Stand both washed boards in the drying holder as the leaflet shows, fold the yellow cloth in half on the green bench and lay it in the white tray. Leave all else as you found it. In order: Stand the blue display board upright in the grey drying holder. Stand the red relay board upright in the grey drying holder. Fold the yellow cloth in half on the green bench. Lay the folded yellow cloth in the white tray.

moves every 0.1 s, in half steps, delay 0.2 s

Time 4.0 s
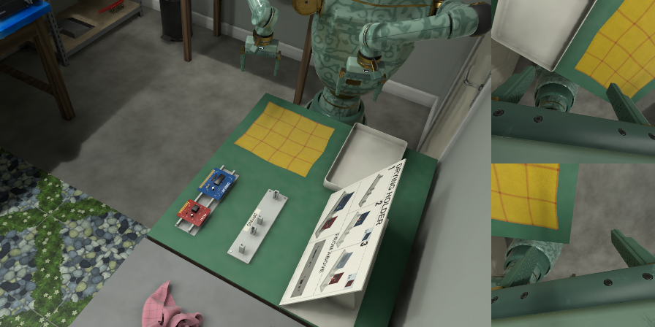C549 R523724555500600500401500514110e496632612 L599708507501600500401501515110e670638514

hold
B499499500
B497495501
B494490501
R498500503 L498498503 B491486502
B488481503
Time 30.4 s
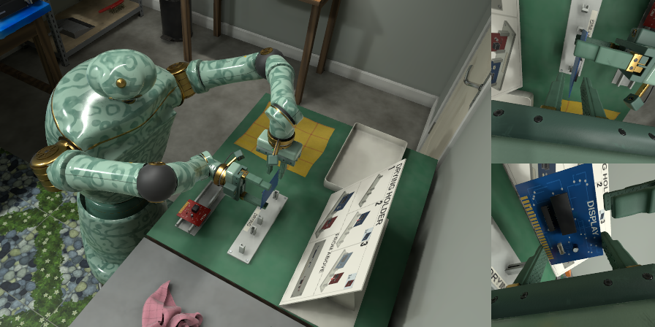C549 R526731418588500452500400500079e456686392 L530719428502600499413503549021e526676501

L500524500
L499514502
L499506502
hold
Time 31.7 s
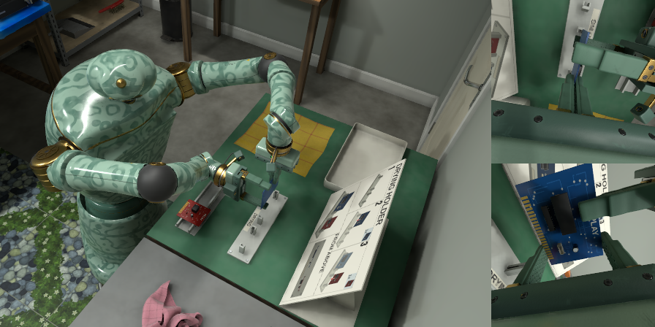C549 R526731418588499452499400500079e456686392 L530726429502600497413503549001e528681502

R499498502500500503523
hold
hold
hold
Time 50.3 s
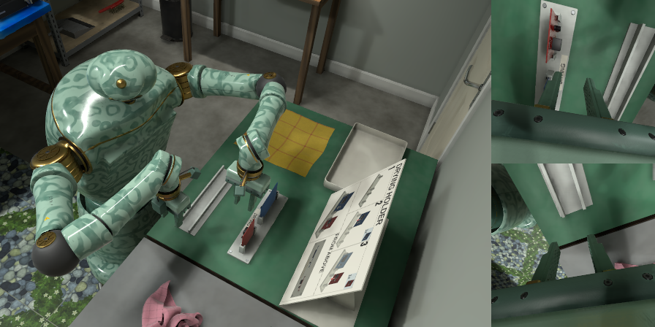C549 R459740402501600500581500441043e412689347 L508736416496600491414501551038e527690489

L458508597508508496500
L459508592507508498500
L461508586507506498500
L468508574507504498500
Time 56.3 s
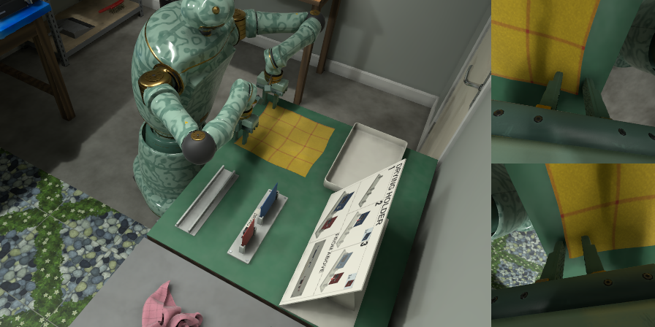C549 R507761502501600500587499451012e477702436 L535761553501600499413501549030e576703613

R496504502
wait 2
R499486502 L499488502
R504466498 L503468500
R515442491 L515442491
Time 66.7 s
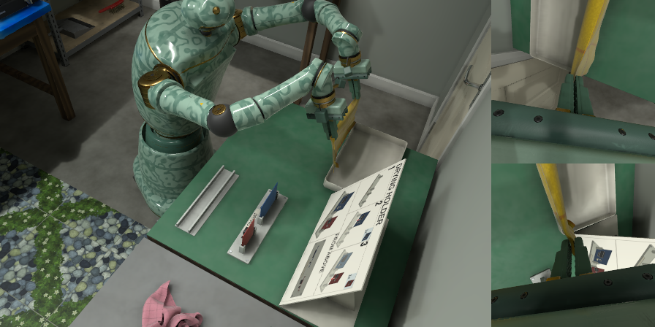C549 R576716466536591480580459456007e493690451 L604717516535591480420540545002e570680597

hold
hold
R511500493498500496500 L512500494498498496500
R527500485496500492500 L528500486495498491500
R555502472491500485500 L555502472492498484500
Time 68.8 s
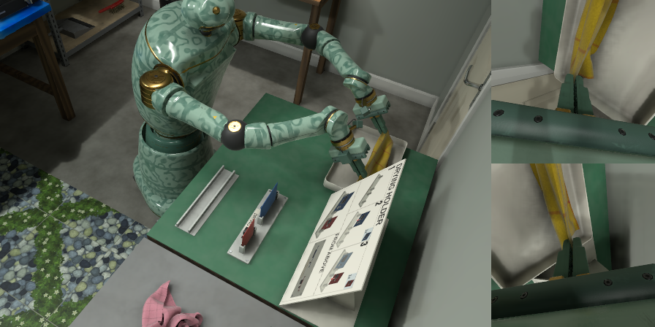C549 R604743452557577470567436464002e501711458 L631743501557576469433565536002e572702585

R461542521511500521500e500504497 L462544523511500521500
R469532517509500517500 L469532517511500516500
R480522510506500512500 L479520511507500511500
R489508504502500507500 L489508507504500505500
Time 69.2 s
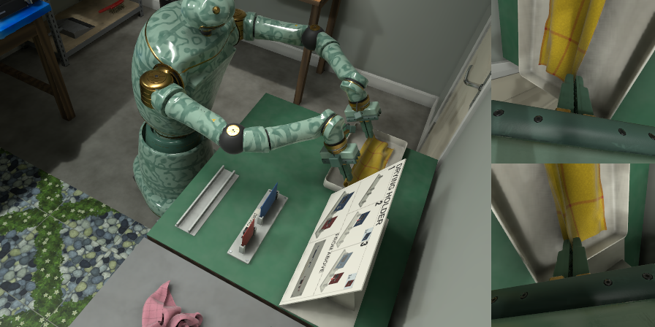C549 R595753456544587477577450459002e500713457 L623753506544587476423550541002e572704587

hold
R497498500
hold
R497498500500500500524 L499498502500500500524
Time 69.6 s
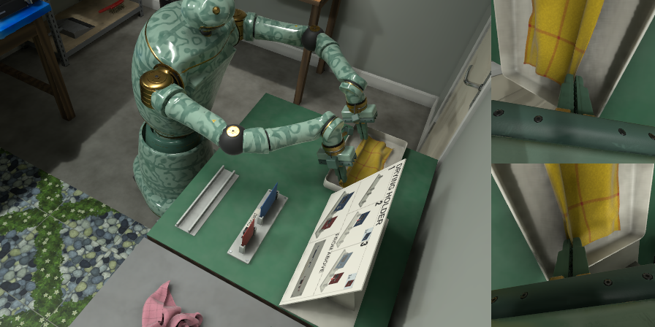C549 R593756458539590479579456458002e500713457 L620756508539590479421544542002e572704587

hold
R499498502
hold
R499496502 L498496499
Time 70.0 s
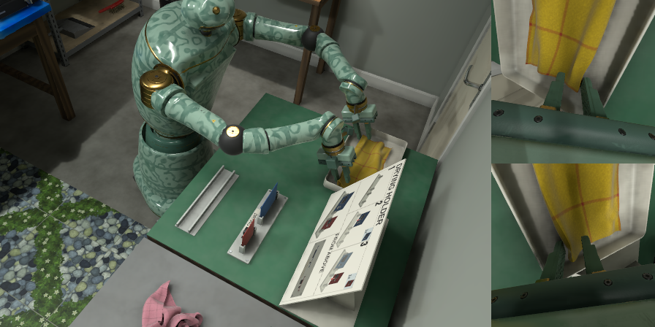C549 R593756457539590479579456458026e500714457 L620756508539590479421544542026e572704587

R499488502 L500486500
R499474502 L499474502
R495452504 L495452504
R487434507500500500505 L487434507500500500505
R469422517 L468422515
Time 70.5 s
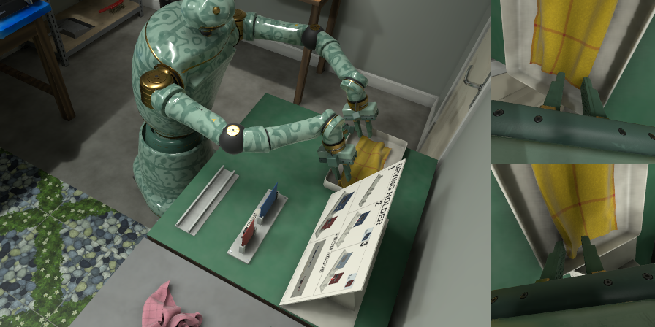C549 R593752458539590479579456458026e500712457 L620752508539590479421544543026e572703587

R452420526500500500507 L450420525500500500509
R437420535 L439420533e498438544
R431420537502500501505 L431420537502500501506e495442549
R429422539 L428422538e493450545
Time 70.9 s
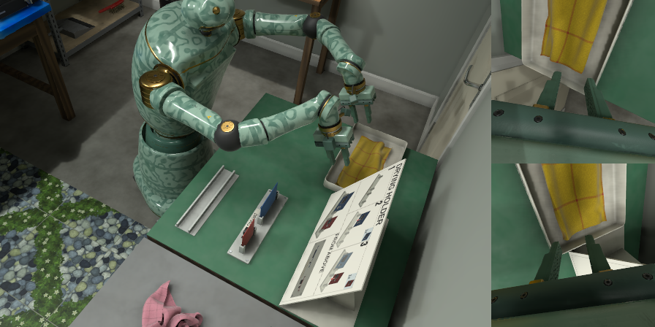C549 R585736462539590479579455458037e497705453 L613736511540589479421545542036e573694592

R433428537 L433428537e492456537
R451446528 L451448528e491464528
R467464517 L467466517e492474517
R483484509 L484484508
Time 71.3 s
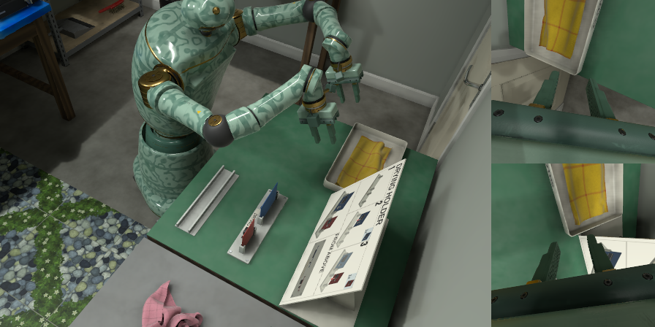C549 R572721469539590479579455458042e490696447 L599721519540589479421545543042e571683601

L495494504
hold
L497498500
hold
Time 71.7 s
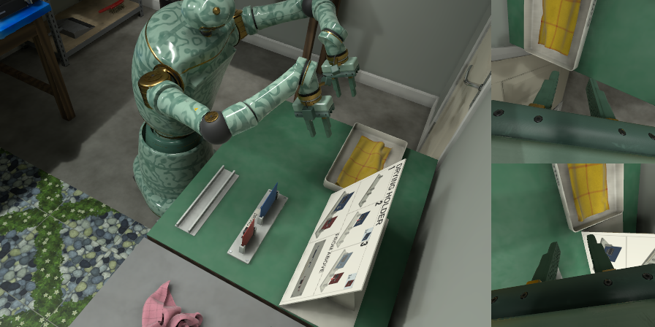C549 R569718471539590479579456458042e488692446 L597718520539590480421544543042e570680604

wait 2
B503500500
B507501500
B509501500
B511500500
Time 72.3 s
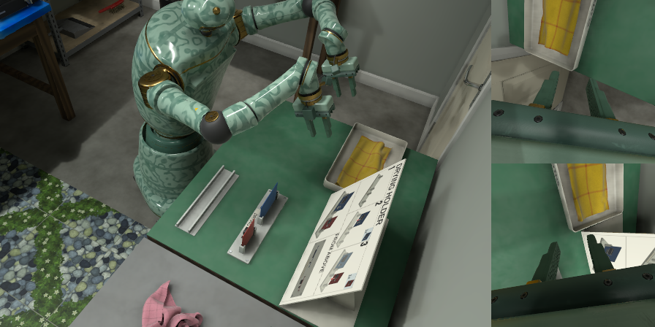C549 R569718470539590479579456458042e489692446 L597718520539590480421544543042e571680603

B513500500
B515500500
B515500500
B514500500
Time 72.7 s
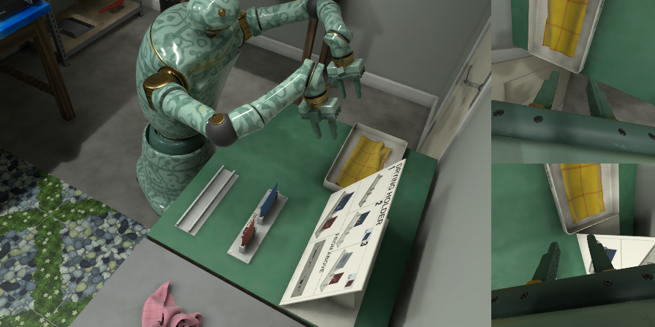C549 R574718468539590480579456458042e493692444 L601718518539590480421544543042e575680601

B512500500
B509500500
B506501500
hold
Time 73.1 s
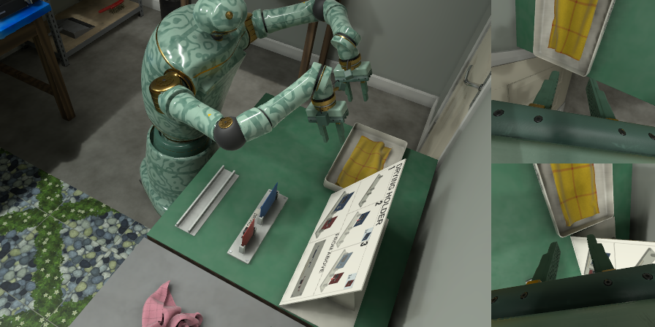C549 R579718465538590480579456458042e498692441 L606718515539590480421544543042e580680598

hold
hold
hold
hold
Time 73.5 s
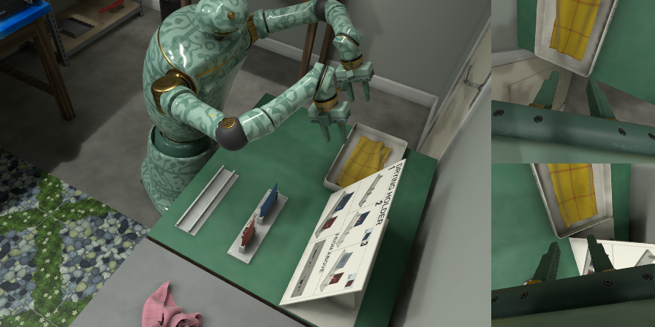C549 R580718465539590480579456458042e499692441 L607718515539590480421544543042e581680598

hold
R502510497502500504500 L504508498502500504500
R509524495505500509496 L509524495505500509496
R519546489511500519500 L519546489510500520500
R524562486515500527496 L527562485515500527495
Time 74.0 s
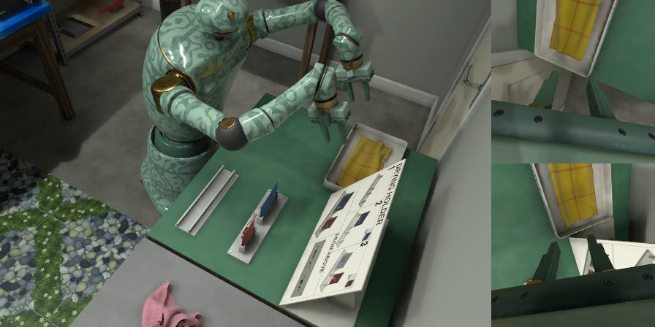C549 R580719465538590480580457457042e500692441 L608719515538590480421543543042e581680597

R529574482517500531500 L531574483517500531500
R532578482517500531496 L532578482515500532496
R529576482515500529500 L529578485515500529500
R525574484513500525500 L525576487513500525500
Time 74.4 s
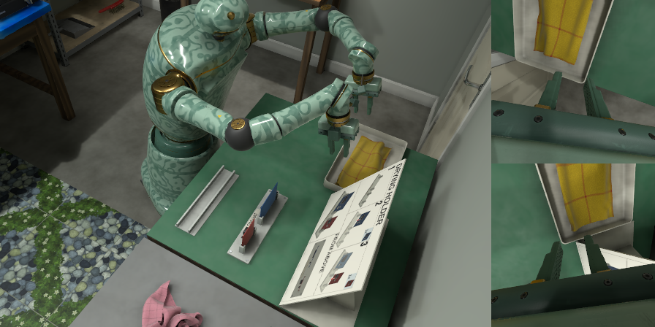C549 R585731462521597489586477454034e507697447 L613731512521597490414523546034e582686587

R516572489509500517500 L516570489509500517500
R508568496504500508500 L508566493505500509500
R503554500500500503500 L504556498
R500544500 L501546498
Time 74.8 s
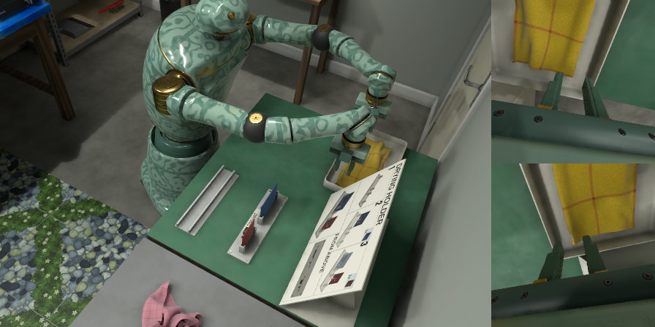C549 R590748458501600500588499453030e518704461 L618747509501600499412502547030e578695570

R500534500 L500534500
R500526500 L499526502
R500516500 L499516502
R500510500 L499510502
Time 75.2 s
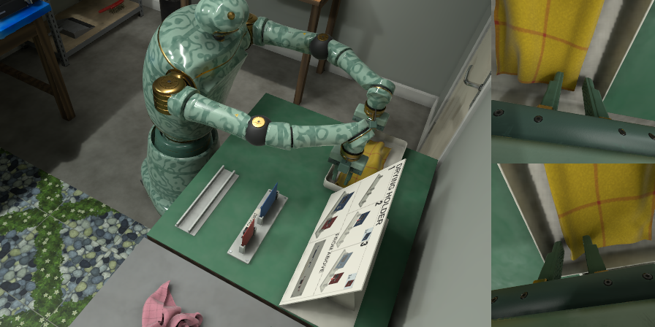C549 R591758458500600500588500453030e519709463 L619758508500600500412500548030e578701568

L500508500
hold
hold
R500506500 L500506500
